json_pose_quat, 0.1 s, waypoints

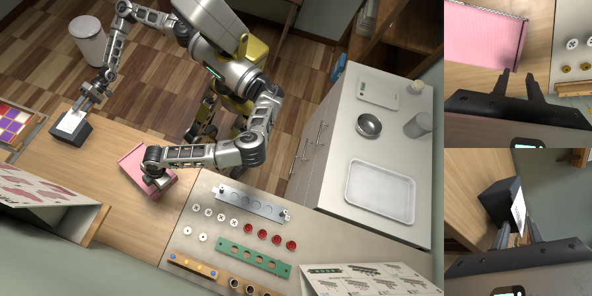R 555 -393 75, 96 19 -21, 20 4 98, 35. L 537 132 138, 18 0 -98, 2 100 0, 35. Base. Camera 598 449 1057, -34 -25 -91, -69 72 6
{"right": {"position": [0.555, -0.393, 0.075], "rotation": [0.399, 0.493, 0.600, 0.487], "gripper": 0.035}, "left": {"position": [0.537, 0.132, 0.138], "rotation": [0.089, 0.009, 0.996, -0.001], "gripper": 0.035}, "base": [0.000, 0.000, 0.000]}

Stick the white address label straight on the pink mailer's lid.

{"right": {"rotation": [0.394, 0.490, 0.606, 0.488], "gripper": 0.000}, "left": {"gripper": 0.040}}
